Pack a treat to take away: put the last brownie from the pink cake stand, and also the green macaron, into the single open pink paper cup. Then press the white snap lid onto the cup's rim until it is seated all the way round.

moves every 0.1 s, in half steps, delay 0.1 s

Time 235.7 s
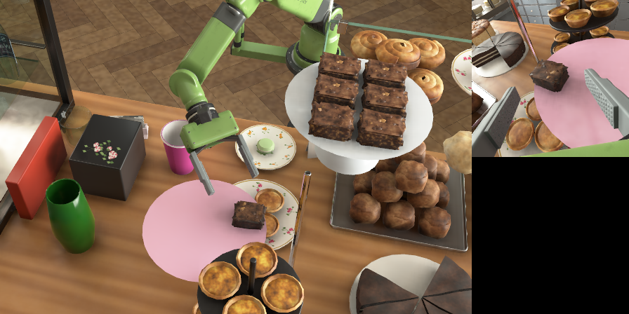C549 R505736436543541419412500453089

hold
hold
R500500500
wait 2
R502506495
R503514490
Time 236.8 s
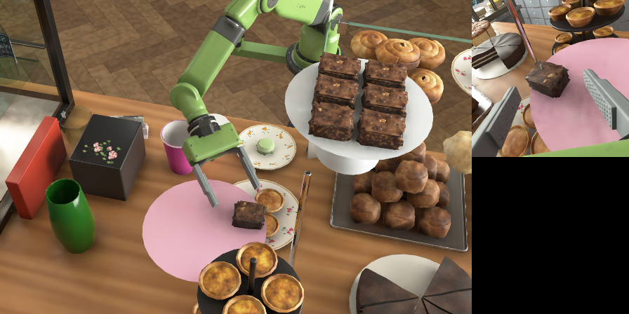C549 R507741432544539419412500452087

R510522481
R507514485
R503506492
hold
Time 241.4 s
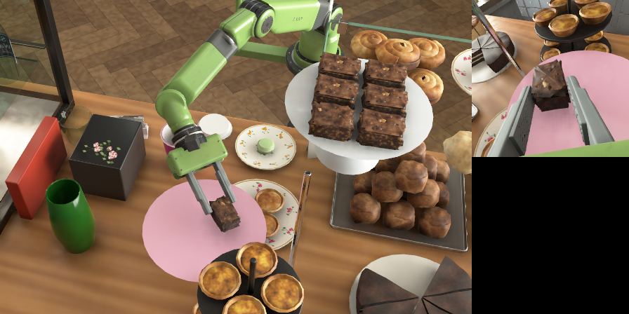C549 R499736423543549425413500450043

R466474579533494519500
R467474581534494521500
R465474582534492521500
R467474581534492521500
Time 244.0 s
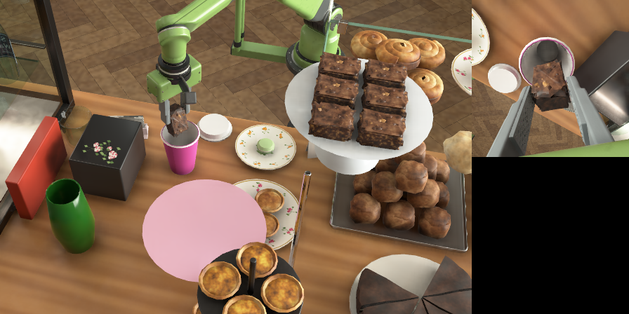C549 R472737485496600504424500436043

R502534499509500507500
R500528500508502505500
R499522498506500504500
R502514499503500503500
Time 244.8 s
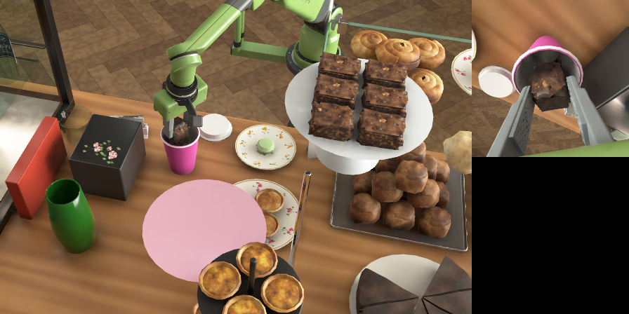C549 R473746484490599513423500436043

R500500500500500500516
hold
hold
hold
R500500500
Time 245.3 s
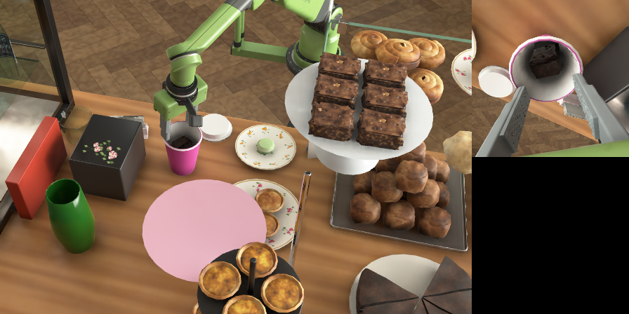C549 R473746484490599513423500436059

R500494500
R500488500
R500480500497500497500
R502476499493500494500
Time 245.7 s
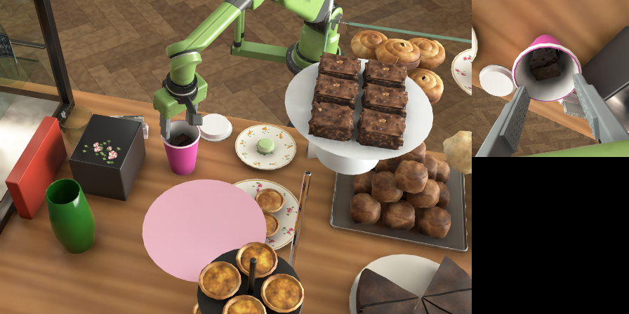C549 R473745484490599512423500436059

R501478497485500489500
R502482495479500484500
R502486495476500481500
R504490494475500480500
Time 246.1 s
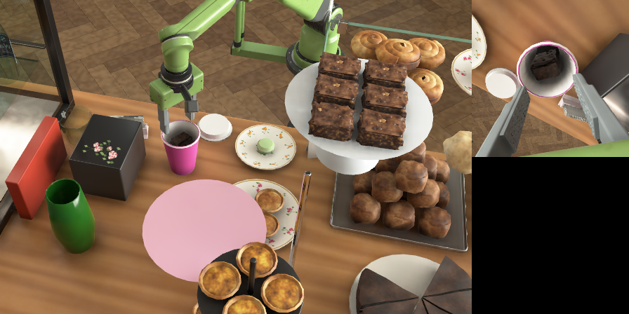C549 R473741484498600502423500436059

R504492494474500478500
R504490494474500476500
R504490494474500478500
R503490497475500480500
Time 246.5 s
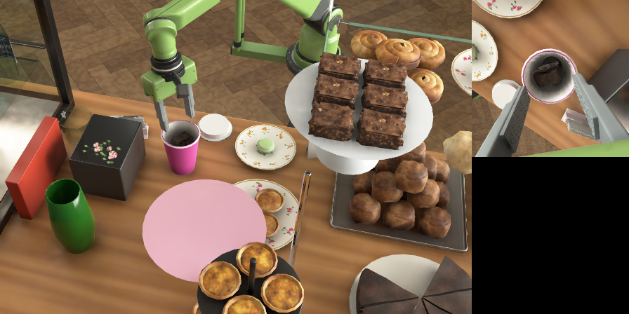C549 R474739482513598484423500436059

R503492497478500483500
R501492497484500487500
hold
hold
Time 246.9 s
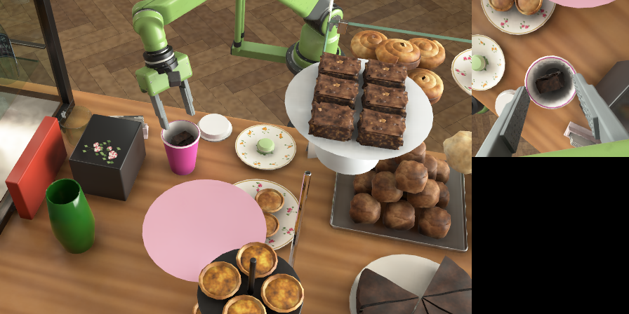C549 R475737482523593472423500436059

hold
R500502500500504500500
R500502500500510500500
R500504500503520501500
R498506501503526503503
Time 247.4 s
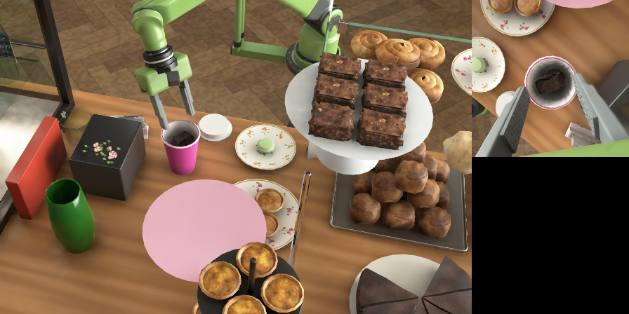C549 R475737482523593471421500438059

R496506501503532503503
R496506501505536502500
R496506501505540502500
R496508501505540502500
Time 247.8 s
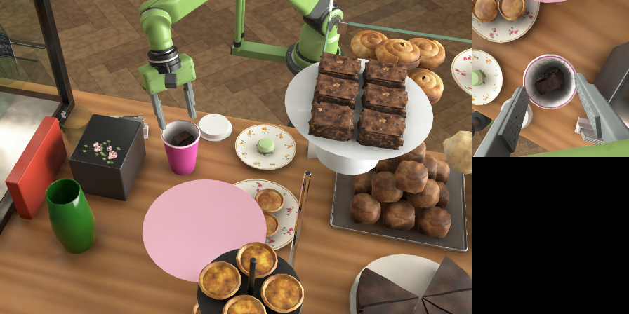C549 R474738482515594469410500456062

R496506501505538502500
R496508501507538502500
R496506501507538502500
R495508504506538500503
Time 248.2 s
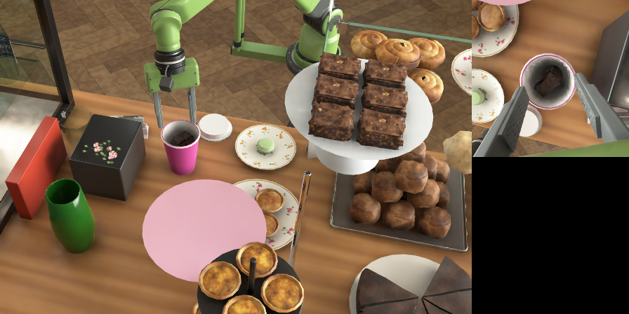C549 R473740482506595470402500481062

R497508503504538500500
R497508503504538500500
R497506503506540500500
R496506506506540500500
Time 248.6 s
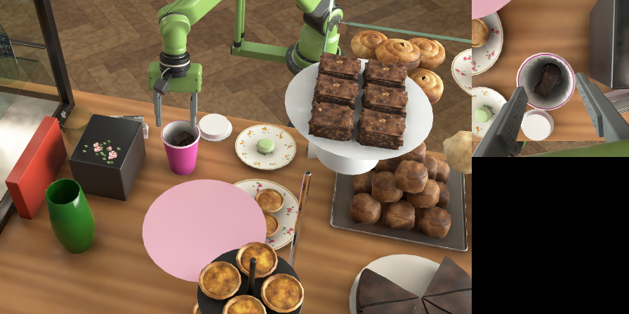C549 R473741483498596473400500507065

R498506505506538498500
R500506504506538498500
R500508504506538498503
R500508504506538498500
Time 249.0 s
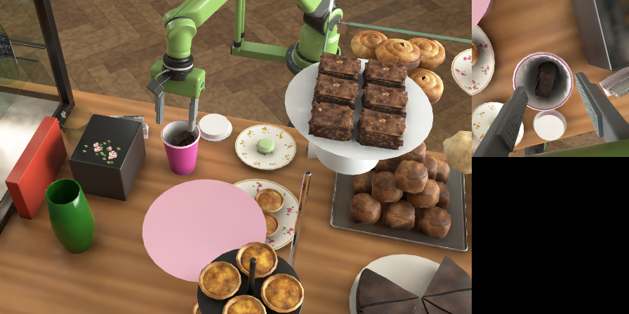C549 R472743484493597479406500534065

R500508504506538498500
R499506503505534496500
R499506503503528497500
R499504503502522499500
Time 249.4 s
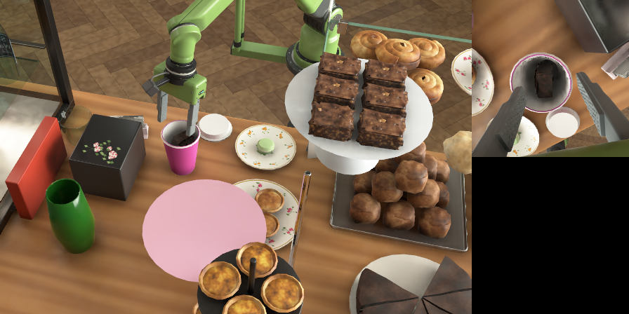C549 R472744485489598485417500556068

R501502502
hold
hold
hold
R498512501
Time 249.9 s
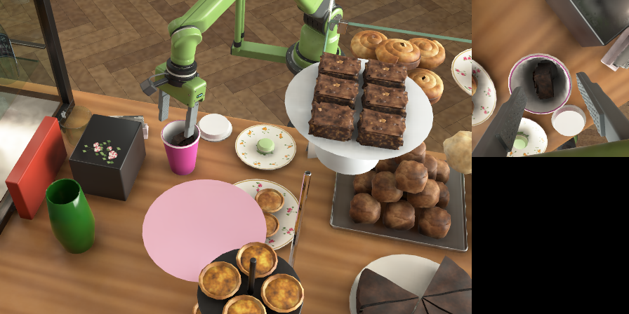C549 R472745485488598486423500564068

R499526503
R499534503
R500532500
R500528500
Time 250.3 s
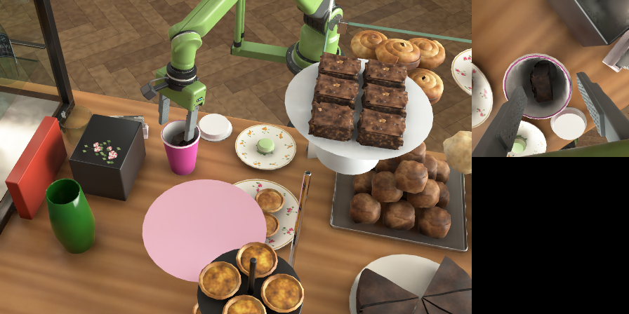C549 R472749485488598486423500564068

R500522500500502500494
R498514501
R498510501500500500490
R496506501
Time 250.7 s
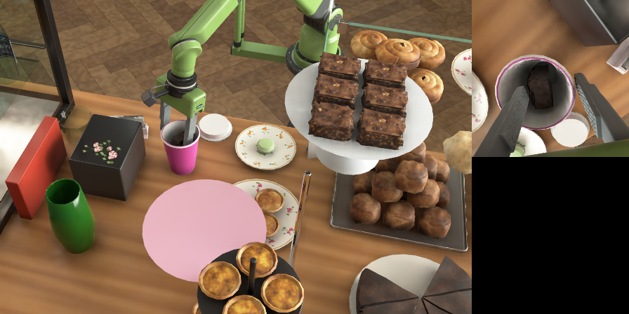C549 R472753485488598487424500565062

R494504500500500500495
R493502498
R492502497
R495502498
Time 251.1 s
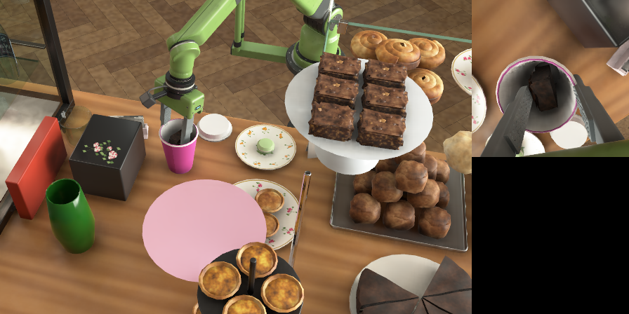C549 R471754485489598486424500565052

hold
hold
hold
R500500500500500500496
hold
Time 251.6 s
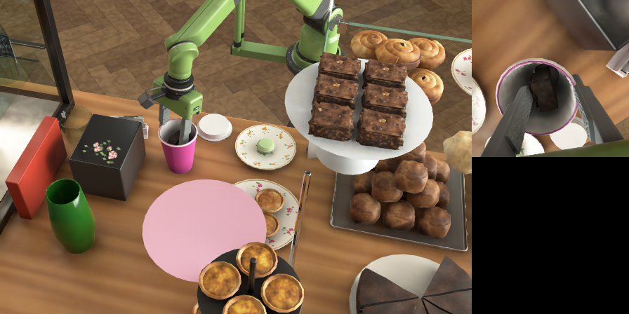C549 R470754485489598486424500565052

hold
hold
hold
hold
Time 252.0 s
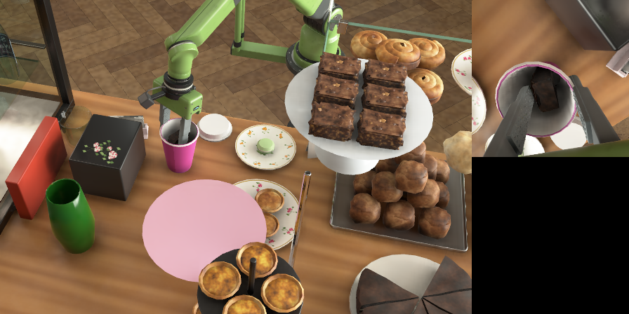C549 R470754485489598486424500565048

R500500500500500500495
hold
hold
hold
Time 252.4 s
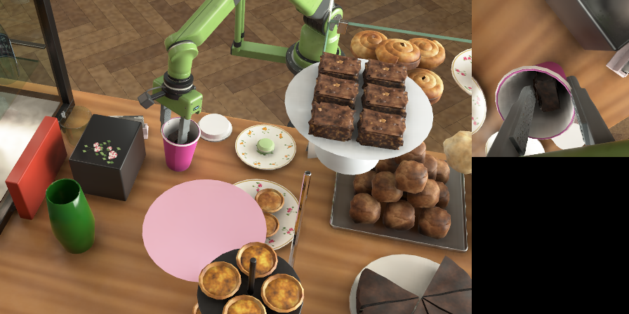C549 R470754485489598486424501565043

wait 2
R496500501502500499505
R493500503502500499514
R490498506
R491494505501500502520
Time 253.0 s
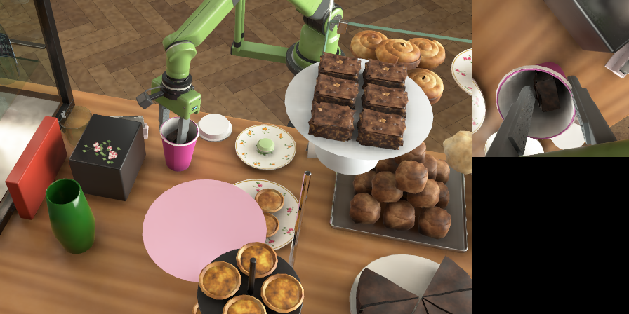C549 R469754485489599487424500565050

R493492505
R494490502
R496488501
R498482501
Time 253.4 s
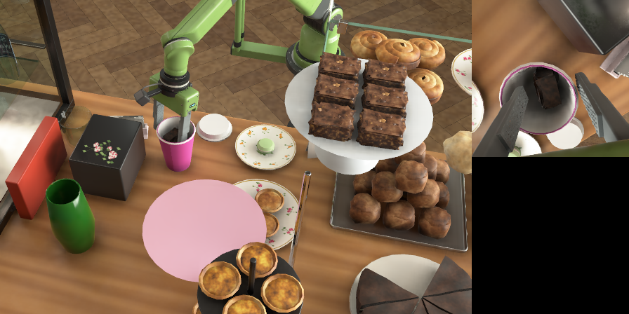C549 R468752486489599487424500565065

R500472500498498501500
R500464500498496501500
R502462499495490504500
R504468500490484506497
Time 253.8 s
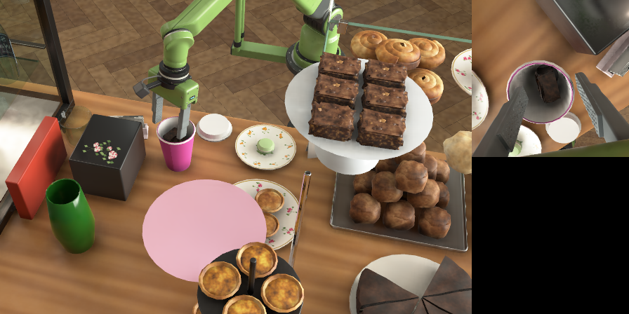C549 R468747486488598486422500563065

R508476499486478509500
R508480499485474510496
R509482496483472511500
R508482499482474509500
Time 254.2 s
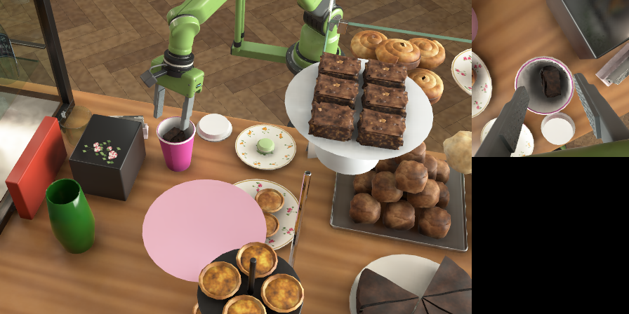C549 R469742486485596475414500550061

R508484499484476508500
R508486499487480505500
R506492498493488503500
hold
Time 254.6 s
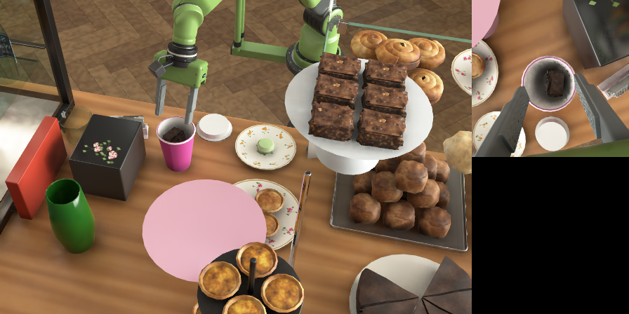C549 R471739486486592463407500536061

hold
R500500500500500500500
hold
R504500500498498501500
R511502502496494501500
R524504506493488503497
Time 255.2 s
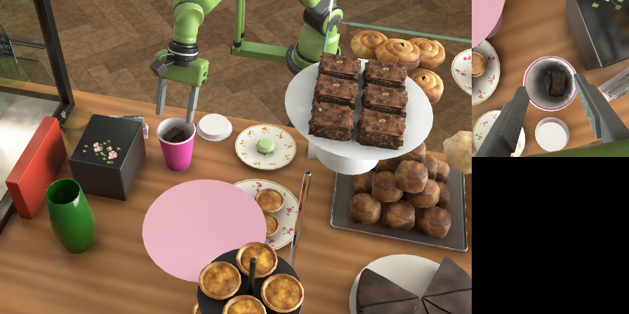C549 R472739486486591461406500535061

R540506508488482502500
R554506512484476504500
R563506512482472505500
R568508515480468503500
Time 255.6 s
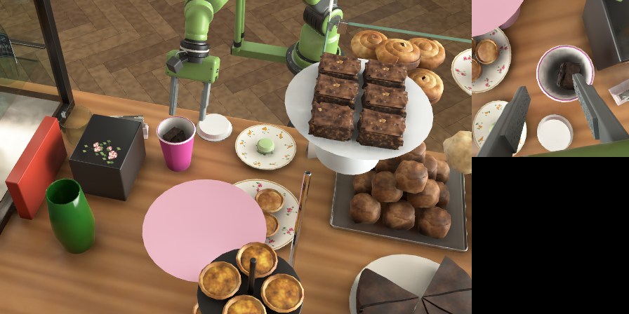C549 R480740487489587452402500522058

R570512516480466503500
R572516515479466502500
R572522515478468500500
R572528515480468497496
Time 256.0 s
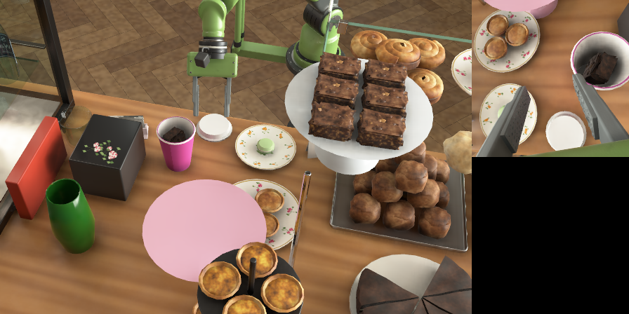C549 R494742490500579439400500500058

R573532517480466497500
R573534517480466497500
R573534517480466497500
R573532517479468495500
